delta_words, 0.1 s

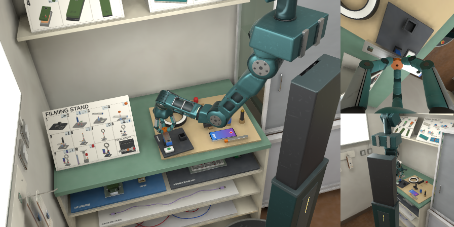R -116 1245 1395, 0 100 -1, 26 -1 -97, 23, tips 0 -20 152, 17 10 151, -17 10 152. Base. Camera 1375, -4 64 77, 100 7 0

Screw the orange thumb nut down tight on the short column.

R right 0 cw 28 close 15t500513494i485492492m518490490 B500500500
